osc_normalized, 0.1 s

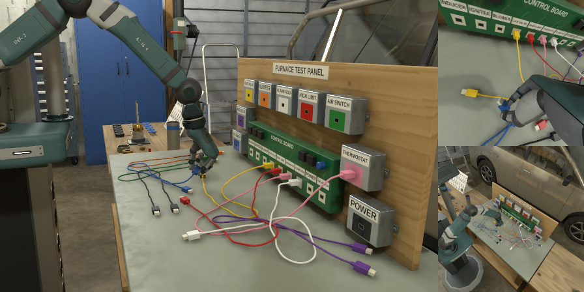R 106 554 55, -39 -28 -87, 56 68 -47, 5, tips 15 33 124, 16 61 125, 6 45 63. Base. Camera 1149 284 395, -92 30 -24, 31 95 0

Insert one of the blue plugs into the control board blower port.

[-0.003, -0.002, -0.001, 0.107, -0.097, 0.266, 1.00, 0.000, 0.000, 0.000, 0.000, 0.000, 0.000, 0.000, 0.000, 0.000, 0.000, 0.000, 0.000]
